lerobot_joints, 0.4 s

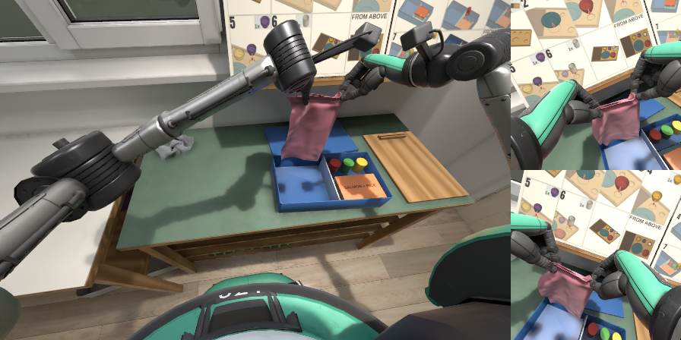R joints 12 55 12 124 62 -70 34, 494 -288 312, 23 37 -90, 97 -7 22, 0, tips 14 42 122, 19 54 124, 6 45 63, -10 43 56, -22 42 51. L joints 72 3 -66 96 24 -81 80, 500 -191 311, 17 -39 -90, -97 6 -21, 0, tips 16 -42 126, 18 -55 127, 6 -45 63, -11 -43 55, -22 -42 50. Torso joints 282. Base. Head -8 49. Camera 113 -11 567, 58 -9 -81, -14 -99 1
{"right_j1.pos": 12.2, "right_j2.pos": 55.2, "right_j3.pos": 11.6, "right_j4.pos": 123.7, "right_j5.pos": 62.0, "right_j6.pos": -69.8, "right_j7.pos": 34.3, "right_grip.pos": 0, "right_thumb_x.pos": 14.1, "right_thumb_y.pos": 42.4, "right_thumb_z.pos": 122.3, "right_index_x.pos": 18.9, "right_index_y.pos": 53.8, "right_index_z.pos": 124.3, "right_middle_x.pos": 6.1, "right_middle_y.pos": 44.6, "right_middle_z.pos": 63.1, "right_ring_x.pos": -10.1, "right_ring_y.pos": 43.0, "right_ring_z.pos": 56.0, "right_little_x.pos": -21.8, "right_little_y.pos": 41.5, "right_little_z.pos": 50.6, "left_j1.pos": 71.8, "left_j2.pos": 2.5, "left_j3.pos": -66.1, "left_j4.pos": 96.5, "left_j5.pos": 23.7, "left_j6.pos": -81.2, "left_j7.pos": 79.8, "left_grip.pos": 0, "left_thumb_x.pos": 15.7, "left_thumb_y.pos": -41.6, "left_thumb_z.pos": 125.8, "left_index_x.pos": 18.0, "left_index_y.pos": -54.6, "left_index_z.pos": 126.6, "left_middle_x.pos": 6.3, "left_middle_y.pos": -44.7, "left_middle_z.pos": 62.9, "left_ring_x.pos": -10.5, "left_ring_y.pos": -42.9, "left_ring_z.pos": 55.5, "left_little_x.pos": -22.1, "left_little_y.pos": -41.7, "left_little_z.pos": 50.4, "t1.pos": 282.2, "forward.pos": 0.0, "left.pos": 0.0, "turn_left.pos": 0.0, "pan.pos": -8.0, "tilt.pos": 49.0}

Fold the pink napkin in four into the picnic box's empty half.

{"right_j1.pos": 8.7, "right_j2.pos": 53.3, "right_j3.pos": 11.2, "right_j4.pos": 123.2, "right_j5.pos": 59.7, "right_j6.pos": -66.7, "right_j7.pos": 32.3, "right_grip.pos": 0, "right_thumb_x.pos": 16.9, "right_thumb_y.pos": 56.8, "right_thumb_z.pos": 116.2, "right_index_x.pos": 19.5, "right_index_y.pos": 39.0, "right_index_z.pos": 117.7, "right_middle_x.pos": 6.0, "right_middle_y.pos": 44.7, "right_middle_z.pos": 63.1, "right_ring_x.pos": -10.6, "right_ring_y.pos": 42.6, "right_ring_z.pos": 55.7, "right_little_x.pos": -21.3, "right_little_y.pos": 41.3, "right_little_z.pos": 50.7, "left_j1.pos": 69.0, "left_j2.pos": 3.6, "left_j3.pos": -67.8, "left_j4.pos": 96.2, "left_j5.pos": 21.1, "left_j6.pos": -78.3, "left_j7.pos": 80.5, "left_grip.pos": 0, "left_thumb_x.pos": 16.8, "left_thumb_y.pos": -65.3, "left_thumb_z.pos": 116.7, "left_index_x.pos": 20.0, "left_index_y.pos": -30.6, "left_index_z.pos": 116.5, "left_middle_x.pos": 6.3, "left_middle_y.pos": -44.4, "left_middle_z.pos": 63.1, "left_ring_x.pos": -10.7, "left_ring_y.pos": -43.1, "left_ring_z.pos": 55.2, "left_little_x.pos": -21.4, "left_little_y.pos": -41.1, "left_little_z.pos": 51.0, "t1.pos": 282.3, "forward.pos": 0.0, "left.pos": 0.0, "turn_left.pos": 0.0, "pan.pos": -8.2, "tilt.pos": 48.9}
